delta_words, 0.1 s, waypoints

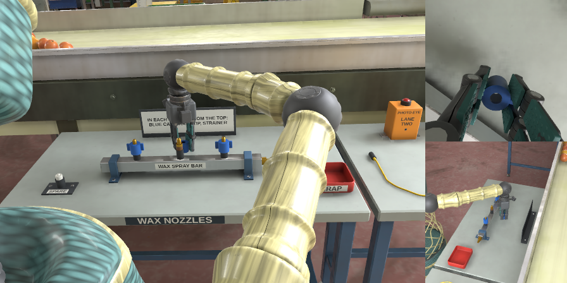R -119 569 1083, -1 100 -1, 92 2 40, 28. Camera 623, -2 46 89, 100 5 0

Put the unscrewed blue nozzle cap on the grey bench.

R down 30 cw 1 close 9
